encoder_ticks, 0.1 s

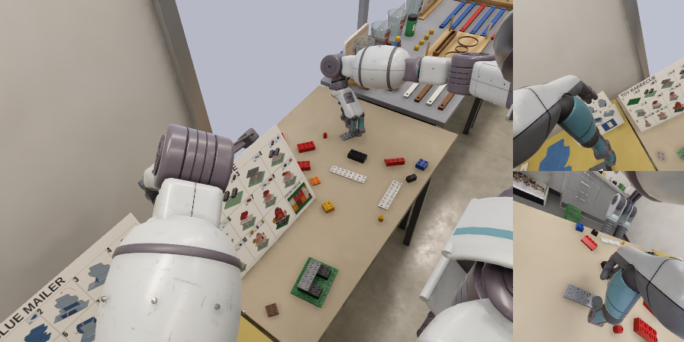R joints 63 48 -54 63 91 -108 -137, 622 -470 43, -1 2 -100, -84 54 2, 27, tips 24 26 134, 25 90 135, 8 55 93. L joints 105 80 -66 134 78 -86 53, 520 328 506, 0 0 -100, -100 0 0, 119, tips 22 14 152, 30 -130 154, 6 -130 154. Torso joints 534. Base. Camera 109 517 1052, 50 -46 -74, -76 -64 -12
2760,2596,1433,2763,3083,817,485,27,24,26,134,25,90,135,8,55,93,3247,2962,1299,3572,2931,1074,2647,119,22,14,152,30,-130,154,6,-130,154,534,0,0,2048

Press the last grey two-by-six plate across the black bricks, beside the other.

2789,2581,1389,2711,3049,806,401,27,24,25,134,25,90,135,8,54,92,3247,2963,1298,3572,2931,1075,2646,119,22,14,152,30,-130,154,6,-130,154,534,0,0,2048
